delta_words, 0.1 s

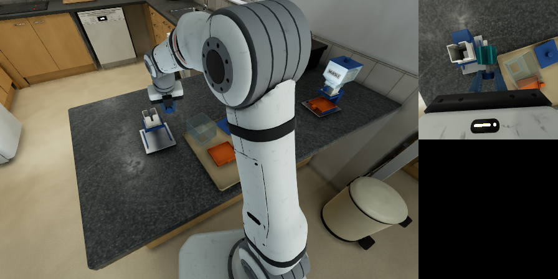R -156 449 562, -9 96 28, 96 0 29, 25. Camera 1568, 0 74 67, 100 0 0

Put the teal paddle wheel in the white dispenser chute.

R left 50 up 2 near 2 ccw 7 close 25
